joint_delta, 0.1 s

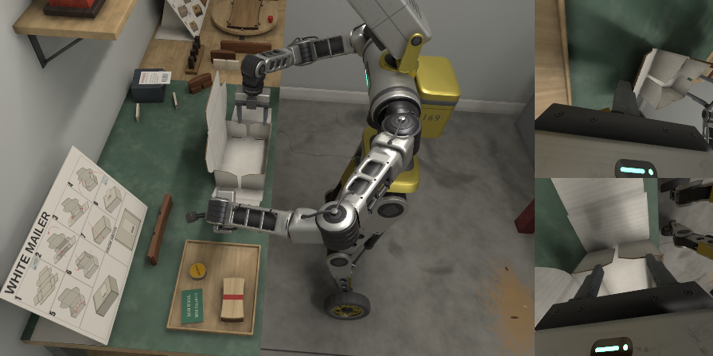R joints 53 25 -54 100 61 -106 150, 438 -94 91, 0 9 -100, -100 3 0, 75. L joints 77 61 -95 79 123 -66 7, 472 282 75, -1 -57 -82, 1 -82 57, 0. Torso joints 474. Base. Camera 352 977 1082, 1 -64 -77, -100 -6 4

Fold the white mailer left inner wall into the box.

R496500497499495506500499 L551502488555492497551515 T499 B500500500
